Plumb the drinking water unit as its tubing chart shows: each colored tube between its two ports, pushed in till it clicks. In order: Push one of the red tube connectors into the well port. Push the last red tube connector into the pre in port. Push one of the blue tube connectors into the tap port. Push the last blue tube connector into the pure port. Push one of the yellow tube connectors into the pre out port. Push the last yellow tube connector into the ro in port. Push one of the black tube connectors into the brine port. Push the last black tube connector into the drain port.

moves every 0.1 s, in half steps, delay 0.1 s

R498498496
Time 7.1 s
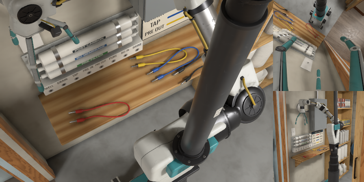C565 R436705366500600500415500447175t500404700i583548700m417548700e522649392

B496501500
B487504499
B474509497
B461513495
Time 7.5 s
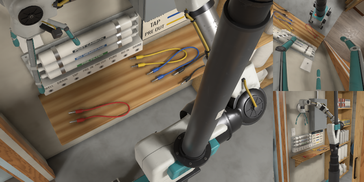C565 R437705364500600499415499448175t500404700i583548700m417548700e523649390

R498498486 B451516495
B445518494
B442519494
B441518494
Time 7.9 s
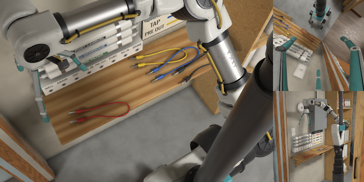C565 R443705342500600500414500449175t500404700i583548700m417548700e528649369

B444517494
B451515494
B461512495
B472509497
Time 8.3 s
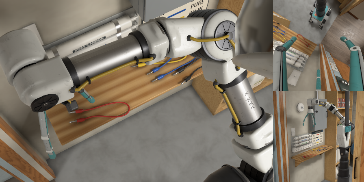C565 R449705320500600500413500451175t500404700i583548700m417548700e536649346

B485505499
hold
hold
hold
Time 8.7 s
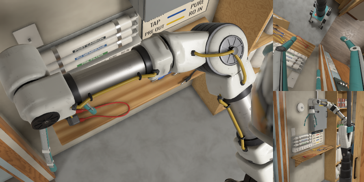C565 R450705315500600500413500451175t500404700i583548700m417548700e538649338

hold
hold
hold
hold
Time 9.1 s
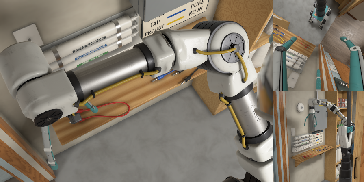C565 R451705315500600500413500451175t500404700i583548700m417548700e538649338

hold
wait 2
R498500496
R498504496498500501500
R498506495496498502500e498516516
